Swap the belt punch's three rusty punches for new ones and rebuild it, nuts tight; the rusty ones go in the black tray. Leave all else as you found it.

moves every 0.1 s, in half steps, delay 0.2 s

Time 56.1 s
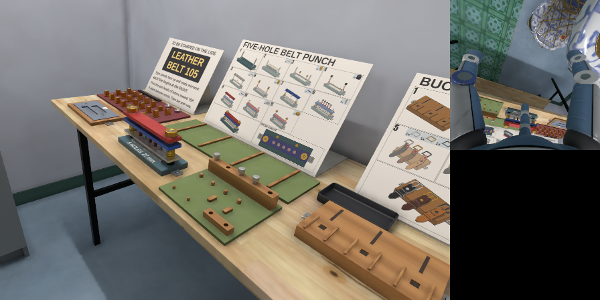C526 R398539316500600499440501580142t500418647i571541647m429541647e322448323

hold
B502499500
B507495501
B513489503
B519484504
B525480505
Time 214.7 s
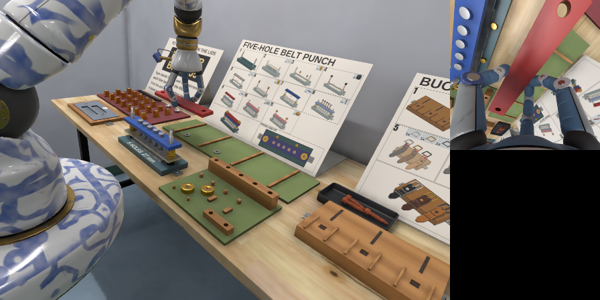C526 R472563452501600501572499569027t500464647i505513640m494513640e470473375

R471496475
R492496493
hold
hold
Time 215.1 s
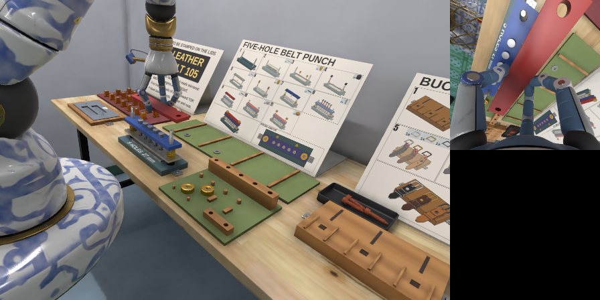C526 R460563441501600501572499569027t500464647i505513640m494513640e464465368

R494498476499502502500
R488502455
R488506451
R491514461498502499500e497492480
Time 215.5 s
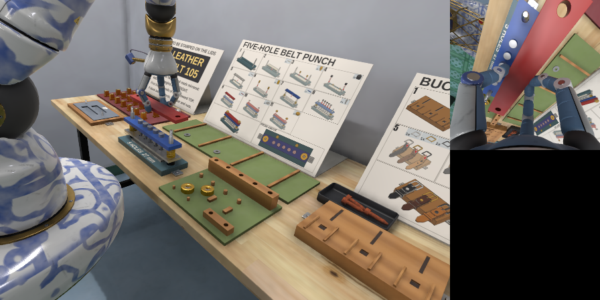C526 R459564440500600500573500569027t500464647i505513640m494513640e464464367

R495520479e506502496
R498524493
R501526498499500502500
R501522498
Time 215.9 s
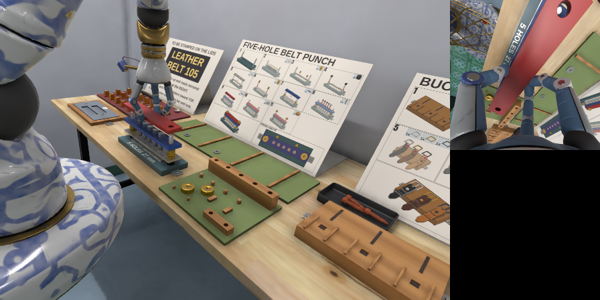C526 R457567431501600500573500568027t500464647i505513640m494513640e463462363

R500512500
hold
hold
R500500500t500530488i485484486m516484486
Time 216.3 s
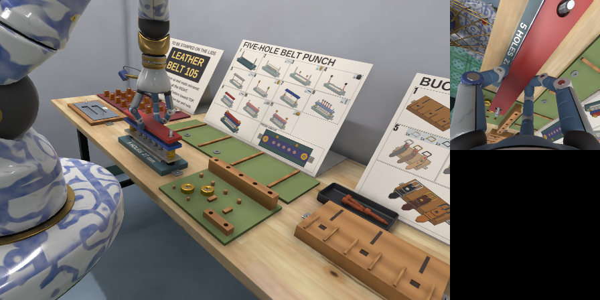C526 R457573431500600500573500568027t500464647i505513640m494513640e465464365

Rt500526492i490487493m511487493
Rt500503503i513501508m487501508
Rt500473505i540516513m456521512
Rt500460501i558529506m441526506
Rt500461497i552524499m449523499
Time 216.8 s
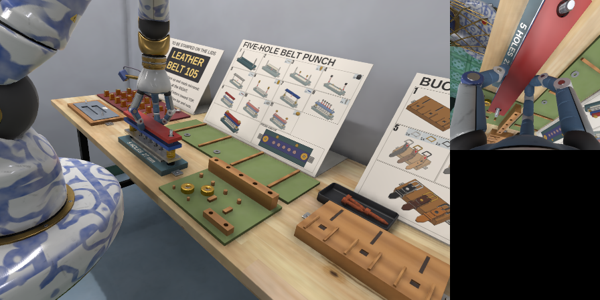C526 R457573431500600500573500568029t500463648i507514642m493514642e465464365

Rt500477495i533515494m469513494
Rt500492497i516505495m486506495
Rt500497499
R501496498t500504500i500499499m501499499
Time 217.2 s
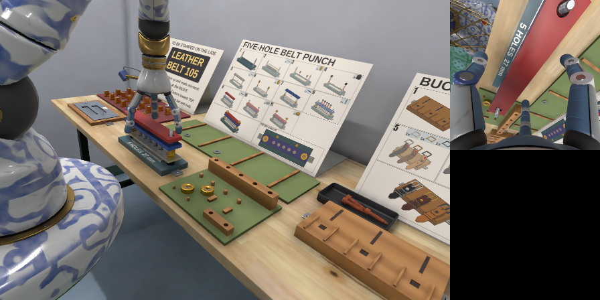C526 R457573431500600500573500568137t500422648i564539649m435539649e465464365

R501476498t500516500i494496500m507496500
R502456505500494500500t500514499i490494500m510494500
R515458529500468500500t500509499i491495500m509494500
R533472556500440500500t500503499i491495499m509495499
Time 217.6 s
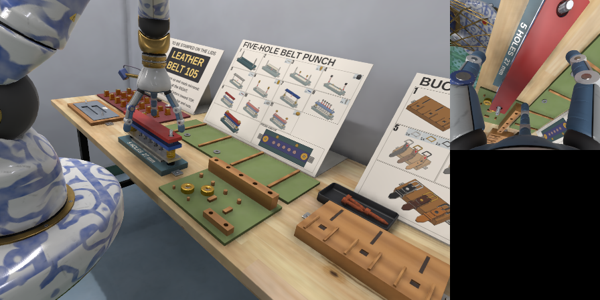C526 R457571431500600500573500568138t500426648i568539647m432539647e464463364

R547490581500416500500t500503500i491495500m509495500
R555506594502400501500t500503500i491495500m509495500e565582562
R557522597503396499500t500505500i490494500m510494500e558594568
R554536592503396499500t500507500i490494500m510494500e541596570
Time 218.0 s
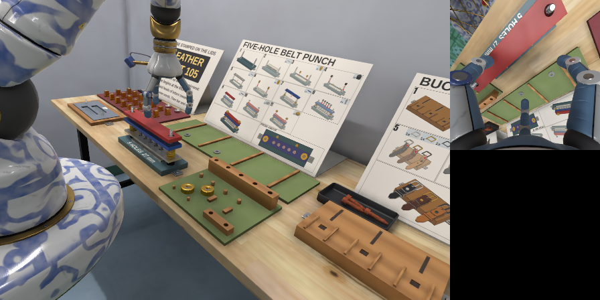C526 R465564445500600499530501595110t500437647i555531647m446531647e474474372

R543560575503396499500t500508500i490494500m510494500e529594561
R532582554503402499500t500508500i490494499m510494498e523588549
R519580530503432497500t500507500i490494494m510494494e516564531
R506564513503464497500t500507500i490494490m510494490
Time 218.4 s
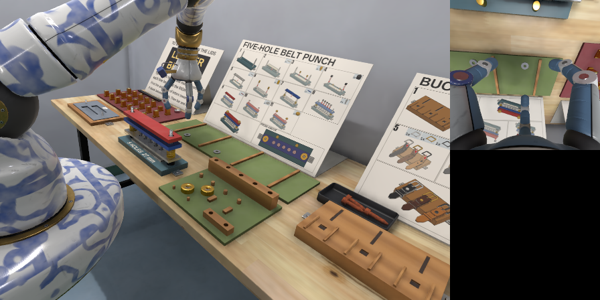C526 R476575463499600499453500588087t500444647i543525647m457525647e482496386

R501536503503484497500t500508500i489494487m511494488
Rt500511494i490494491m510494491
Rt500512490i490494495m510494495
R498500499500500500500t500511488i497498499m505497499
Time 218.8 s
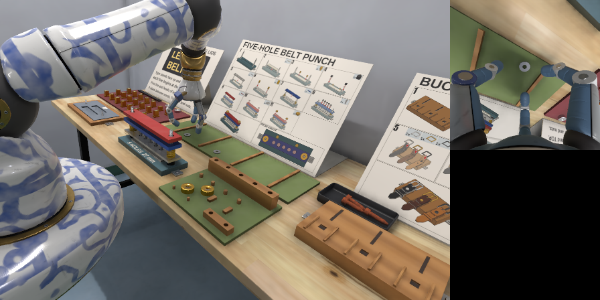C526 R478586465500600499432500573063t500452647i531518638m469518637e483501388

Rt500512491i496498500m504498500
Rt500509495i497499500m502499500
Rt500507498
Rt500505500
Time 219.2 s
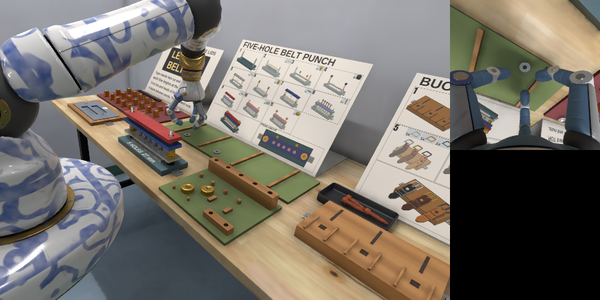C526 R478586465500600500432500573041t500467635i523513633m478513633e483501388

Rt500495502i497498498m504498498
Rt500503498i489493493m512493493
Rt500503499i500499500m501500500
Ri503501502m497502502
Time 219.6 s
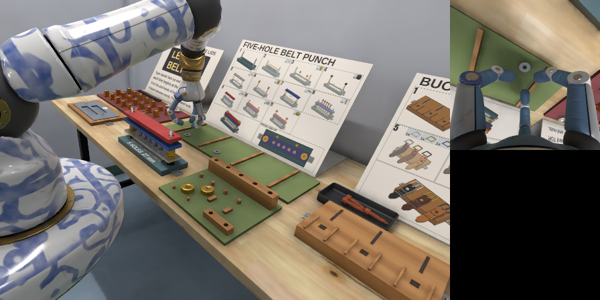C526 R478586465500600500432500573033t500474633i520512633m479512633e483501388

R500502500
R499524491
R498548482i501501500
R498544487
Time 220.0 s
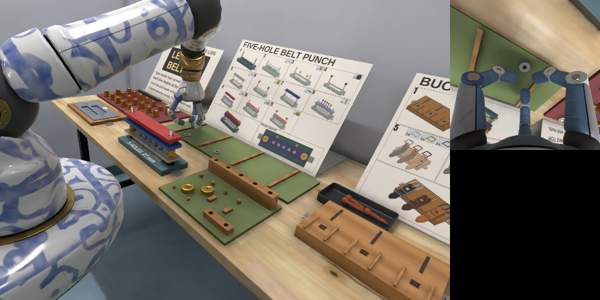C526 R478587465500600500432500573030t500477633i520511632m480511632e483501388

R499524496
R500510500
hold
hold
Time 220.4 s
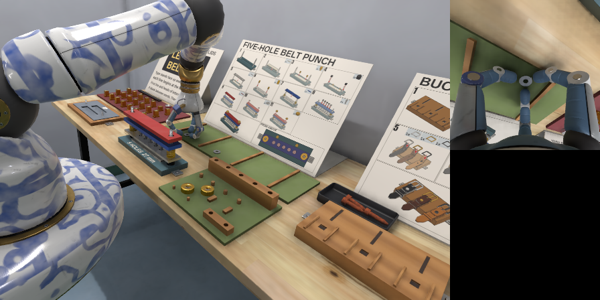C526 R478595463500600500432500573030t500477633i520511632m480512632e484503388

Rt500505500i496498500m504498500
hold
hold
Rt500503501i496498501m504498501
Rt500503501i496498501m503498501
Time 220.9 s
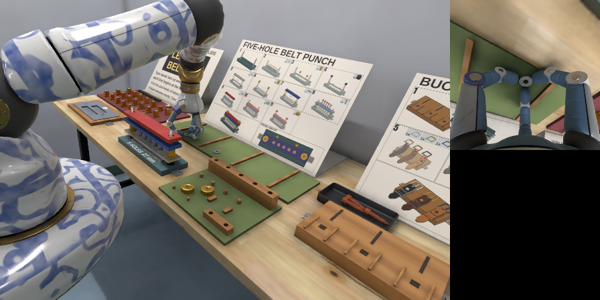C526 R478595463500600500432500573024t500480632i518510632m482511632e484503388

Rm504498501
Rt500504500i496498500m504497500
Rt500499500i499500500m500499500
Rt500501498i497498497m503498497
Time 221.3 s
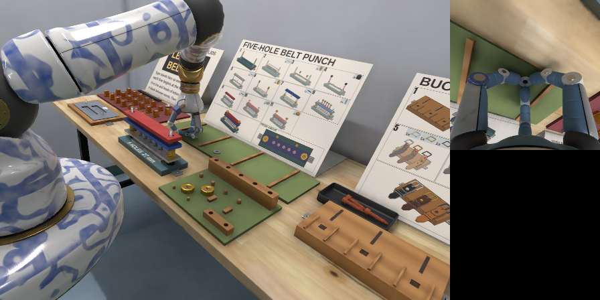C526 R478595463500600500432500573017t500484633i514508633m486508633e484503388

Rt500502497i495497496m504497496
Rt500503498m504498497
Ri496498498
hold
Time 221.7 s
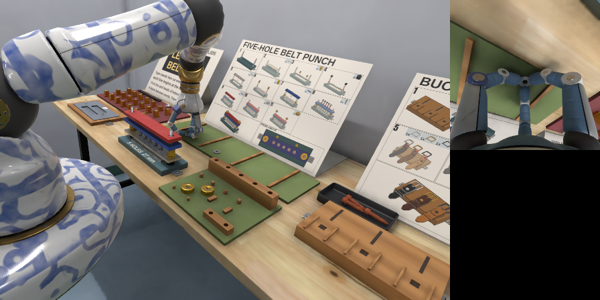C526 R478595463500600500432500573016t500484632i514508632m486508632e484503388

hold
R501490498
R501476498
R498458499500506500500
R498442499500512500500e496476488
R496418499500520500500e493464485
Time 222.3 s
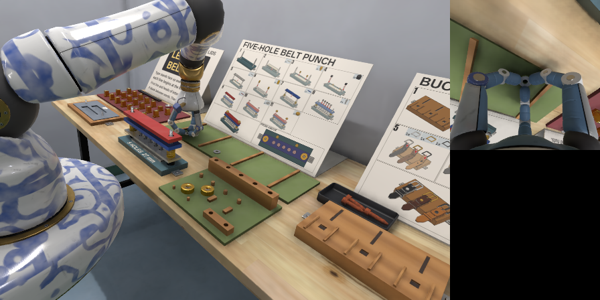C526 R478592463500600500432500573016t500484632i514508632m486508632e484502387

R491402497500526500500
R464402487499528502500
R436420477497528501500
R413450469498530499500
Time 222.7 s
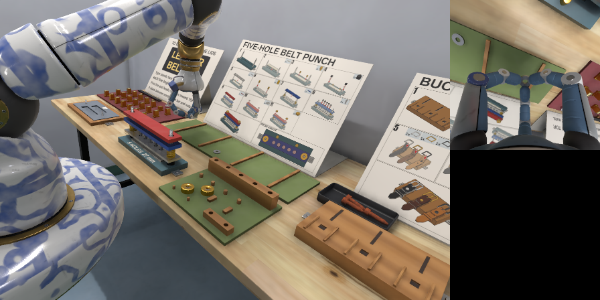C526 R477575463501600501443500582015t500484632i514508632m486508632e482493384

R397480461499530502500e470454483
R395496460499528502500e471462487
R405502464497526501500e466466494
R424502470497518501500e473476499
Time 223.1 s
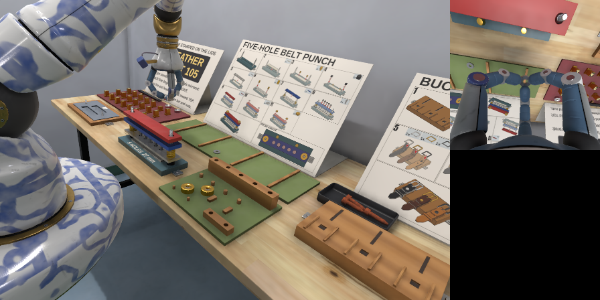C526 R458563456501600501463500593015t500484632i514508632m486508632e475480379

R448502479499510502500
R472502490
R487500495
R496500499499500502500
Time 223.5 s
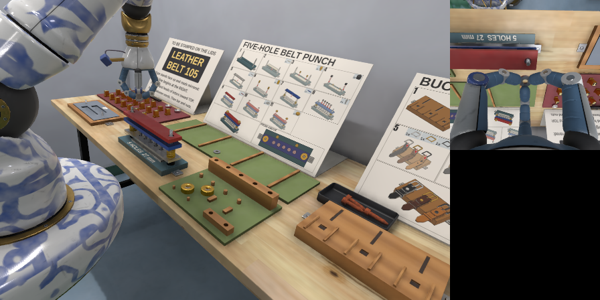C526 R442564450501600500477500597016t500484632i514508632m486508632e468474378

hold
hold
hold
R492516493
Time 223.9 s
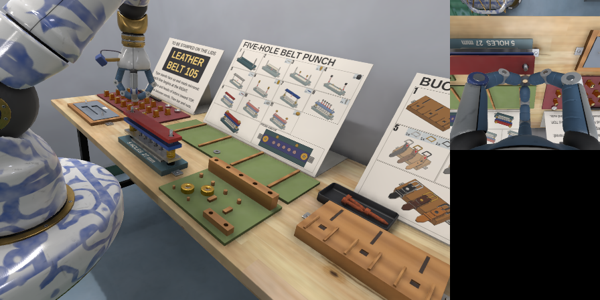C526 R440564449500600500477500597016t500484632i514508632m486508632e468474378

R485530488
R490520492
R497506497t500502499i496497497
hold
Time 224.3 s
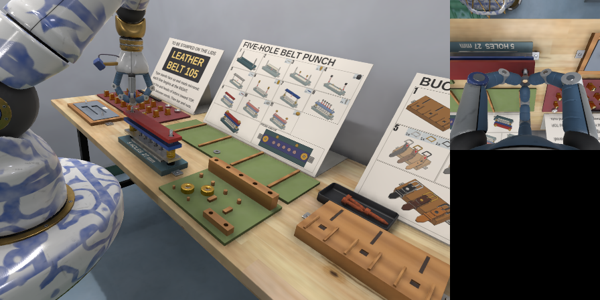C526 R438567448500600500477500597016t500484632i514508632m486508632e468474379

hold
R500506500
R502514501
R502518501
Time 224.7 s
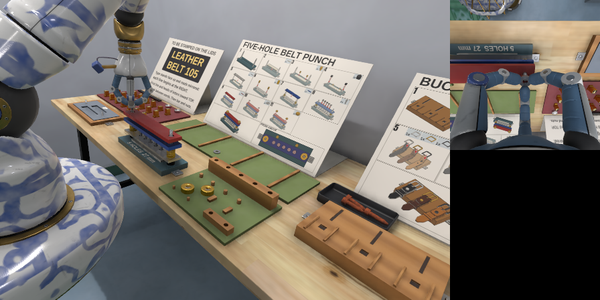C526 R438568448500600500477500597016t500484632i514508632m486508632e468474379

R500518500
R500512500
hold
hold
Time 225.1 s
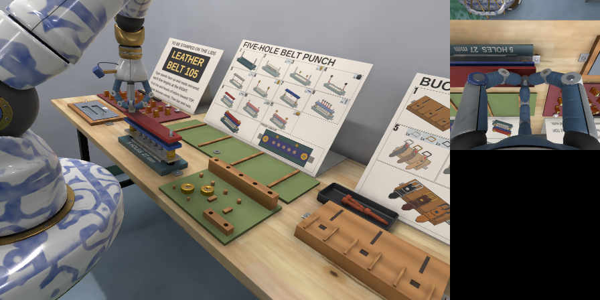C526 R438572448500600500477500597015t500484632i514508632m486508632e468476381

hold
Rt500501499i498498499m502500499
Rt500501500i499500500m501500500
Rt500499500i501501500m499501500
Rt500498500i502501500m498501500
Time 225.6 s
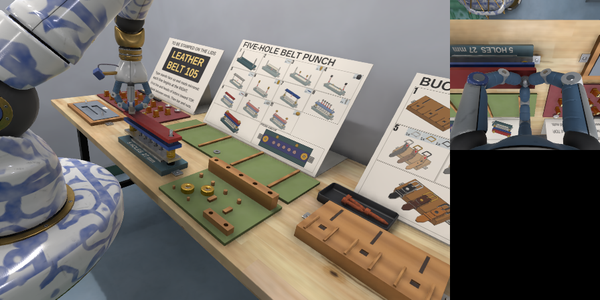C526 R438572448500600500477500597016t500484632i514508632m486508632e468476381

Rt500497500i503501500m497501500
Rt500494500i506503500m494503500
Ri505503500
Rt500496500
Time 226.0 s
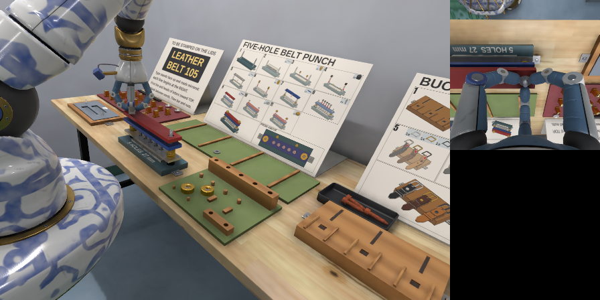C526 R438572448500600500477500597020t500482632i516509632m484509632e468476381

hold
hold
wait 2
R500476500
R504456499
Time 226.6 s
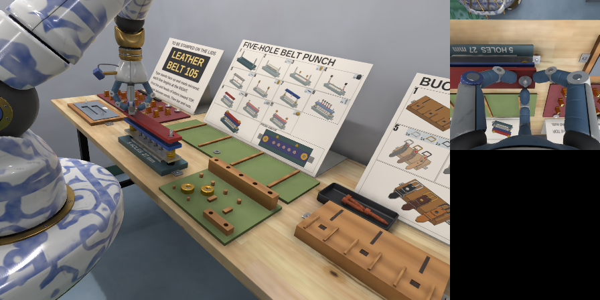C526 R438572448500600500477500597030t500477632i520511632m480511632e468476381

R532460494
R563474491e524498468
R591488488e538506465
R609500486e541510464
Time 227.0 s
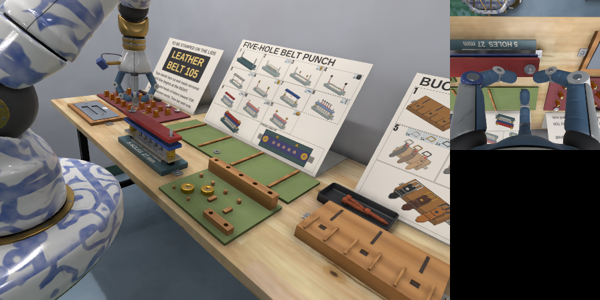C526 R443565447500600500477500597030t500477632i520511632m480511632e468473377

R616506484e540514466
R618508485e539518467
R618508485e536522470
R616508484e535524474
